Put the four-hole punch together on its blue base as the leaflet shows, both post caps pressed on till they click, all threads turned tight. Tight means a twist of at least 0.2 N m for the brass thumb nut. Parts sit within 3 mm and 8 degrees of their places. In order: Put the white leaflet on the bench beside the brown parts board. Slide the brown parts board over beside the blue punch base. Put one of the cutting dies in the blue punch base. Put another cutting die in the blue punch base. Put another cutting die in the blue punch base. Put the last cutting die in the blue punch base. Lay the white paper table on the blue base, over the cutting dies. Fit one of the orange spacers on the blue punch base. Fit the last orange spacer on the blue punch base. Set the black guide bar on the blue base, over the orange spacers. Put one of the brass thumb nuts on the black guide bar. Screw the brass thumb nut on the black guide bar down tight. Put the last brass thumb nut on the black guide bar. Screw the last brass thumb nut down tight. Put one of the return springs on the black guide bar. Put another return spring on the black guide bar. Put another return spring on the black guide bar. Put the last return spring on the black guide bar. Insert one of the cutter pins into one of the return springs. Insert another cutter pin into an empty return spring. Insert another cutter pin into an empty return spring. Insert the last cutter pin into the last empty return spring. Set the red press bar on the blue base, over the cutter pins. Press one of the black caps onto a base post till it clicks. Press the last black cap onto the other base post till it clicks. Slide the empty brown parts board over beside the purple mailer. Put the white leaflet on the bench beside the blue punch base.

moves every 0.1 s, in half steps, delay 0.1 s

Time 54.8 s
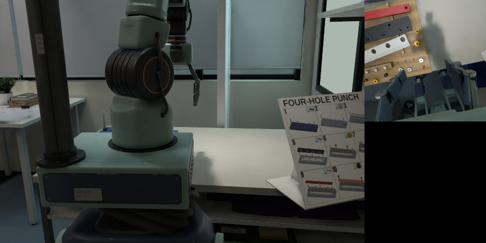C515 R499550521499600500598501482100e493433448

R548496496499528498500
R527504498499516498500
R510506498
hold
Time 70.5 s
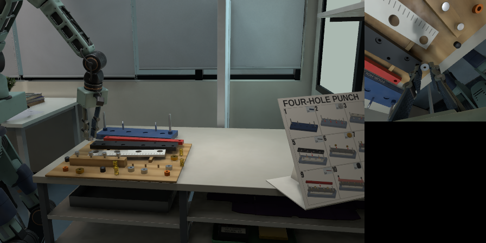C515 R414587562481596519430500429021e370453544

R581498586501542497500e532520533
R578502585500542500500e535524534
R580504585500542500500
R580506585501542497500
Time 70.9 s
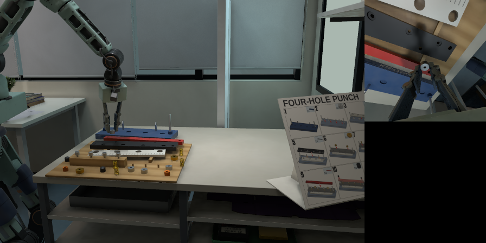C515 R429586579487596523413500451021e378457552

R578508583501542497500
R578510583501542497500
R575516582499540498500
R566520569499534498500
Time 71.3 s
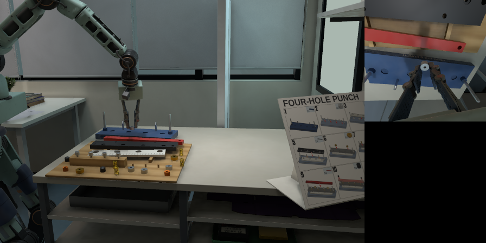C515 R448588600495596527401499484021e386464564

R552520555499528498500
R533518536501518497500
R518516519501510497500
R508510503
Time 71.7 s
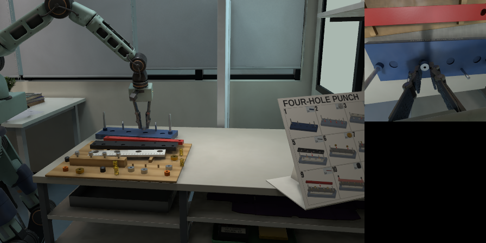C515 R458592611500596527400499502021e391471573

hold
R500500500
hold
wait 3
R500506500
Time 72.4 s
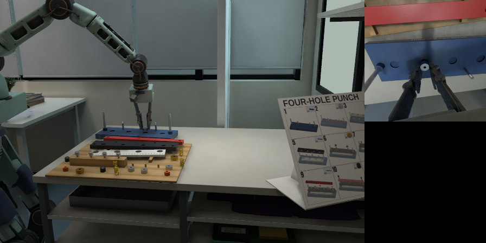C515 R458593611501596528400500503021e392472574

R501510502
R501510502
R501506502
R500508500
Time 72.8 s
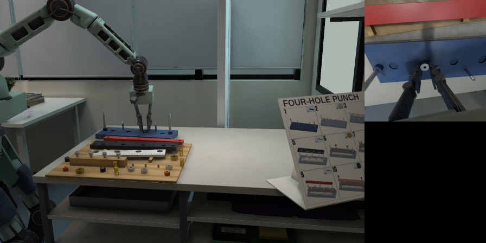C515 R458595612501596528400500503021e392473574

R500512500
hold
hold
R500500500
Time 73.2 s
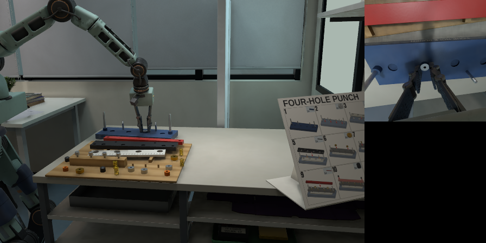C515 R458597612501596528400500503021e393474574

hold
hold
R500500500500500500514
hold
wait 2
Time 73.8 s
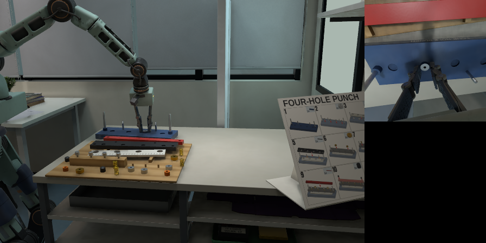C515 R458597612501596528400500503030e393474574

hold
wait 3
R500486496
R499472486
R499466460496496500500
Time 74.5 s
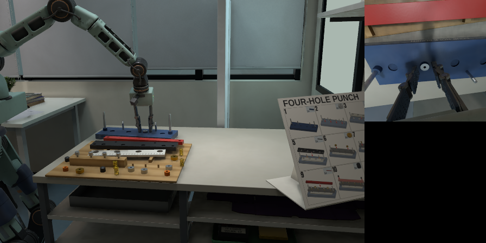C515 R458596611501596528400500503035e393473574

R499470432494492500500
R499474404494490500500
R496480386492488501500e489488451
R497486381490486502500e491494450
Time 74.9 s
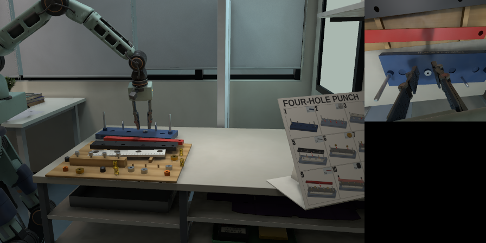C515 R458589597500597524400501498035e390468569

R498490380489486500500
R497496381491486499500
R496498379489486500500
R496500379489486500500
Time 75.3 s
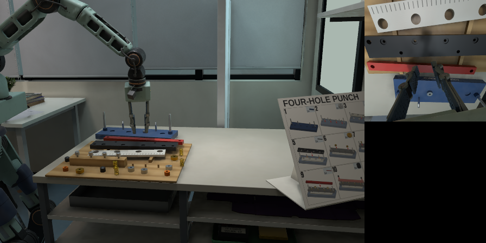C515 R458587575499598518401501489035e388467558

R498500380490486497500
R496502379490486497500
R496506379489486498500
R497510381489486498500
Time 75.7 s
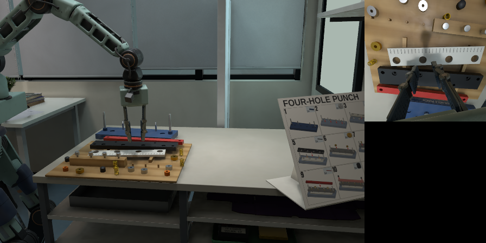C515 R458587545499600510403501477035e387469549

R496512386490488497500
R498514400493490498500e494522457
R497516420493490498500e498522462
R499518447
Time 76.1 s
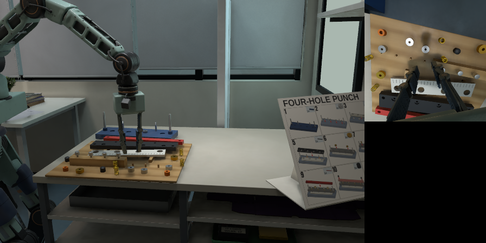C515 R457589521500600503405501468035e386474540

R500516472497496499500
R500510489497498499500
hold
hold
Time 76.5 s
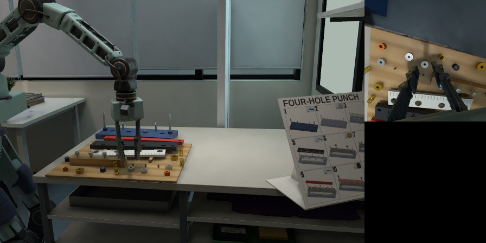C515 R457593513500600501406501465035e386477536

hold
hold
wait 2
R500506500
R502514499502500499500
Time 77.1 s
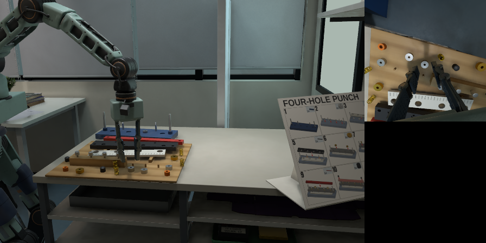C515 R457593513501600501406501465035e386476536

R502524499
R502530499
R501528502
R501522502
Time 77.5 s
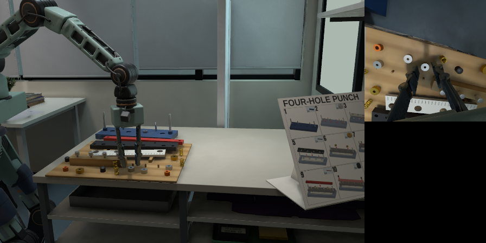C515 R457598513501600502406501465035e388479535

R500514500
R500510500
hold
hold
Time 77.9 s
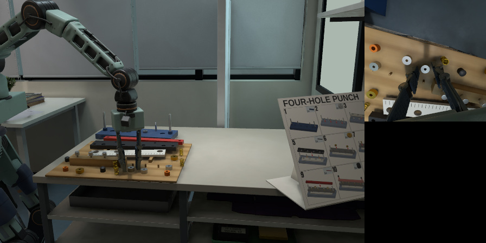C515 R457601513501600501406501465035e389482535

R500500500500500500465
hold
hold
hold
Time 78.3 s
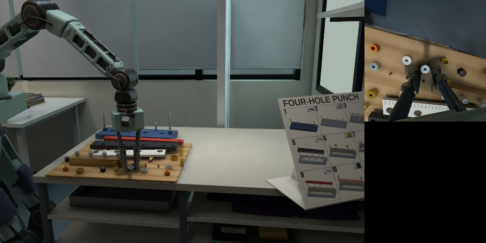C515 R457601513501600501406501465022e389482535

hold
hold
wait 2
R500482500
R500462500
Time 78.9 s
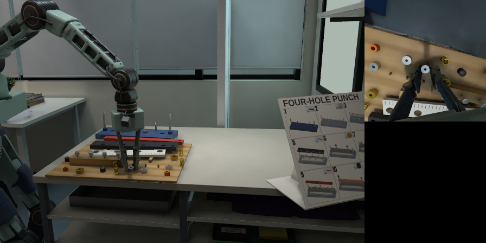C515 R457601513501600502406501465021e389482535

R500442506
R497434520500498500500
R484440551500496500500
R467454581500492500500
